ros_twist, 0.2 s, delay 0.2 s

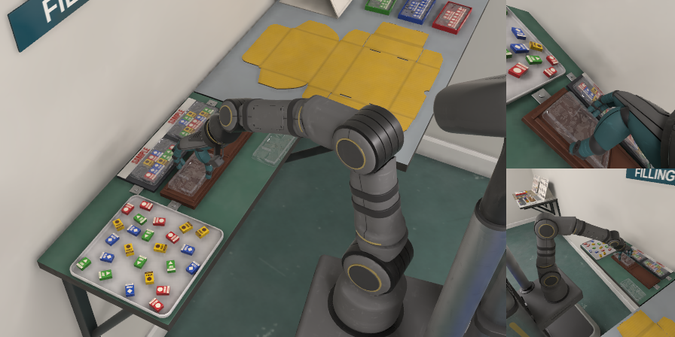R 479 -155 835, 0 1 -100, 99 -16 0, 58, tips 13 4 104, 18 74 105, 4 74 105. Base. Camera 72 717 1829, 21 -66 -72, -95 -31 1

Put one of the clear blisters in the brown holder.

twist: {linear: {x: 0.004, y: -0.001, z: -0.018}, angular: {x: 0.00, y: 0.00, z: 0.00}}
gripper: {position: 0.043}
thumb: {thumb_x: -0.003, thumb_y: -0.014, thumb_z: 0.000}
index: {index_x: 0.001, index_y: 0.008, index_z: 0.000}
middle: {middle_x: 0.000, middle_y: 0.000, middle_z: 0.000}
cmd_vel: {linear: {x: 0.000, y: 0.000}, angular: {z: 0.00}}
